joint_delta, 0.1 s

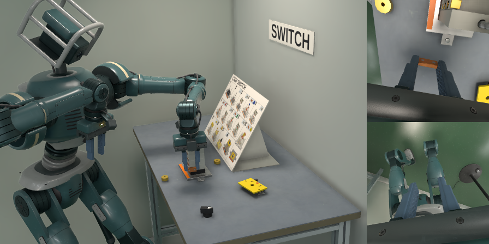R joints 111 41 -89 128 -59 92 -92, 276 -120 1023, -17 -1 -99, 0 -100 1, 33. L joints 79 47 -84 112 82 -91 19, 419 181 876, 1 0 -100, 71 70 0, 30. Torso joints 348. Base. Camera 1269 -998 1586, -56 75 -35, 82 57 -7

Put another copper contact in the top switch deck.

L545523512542555469390470 B500500500
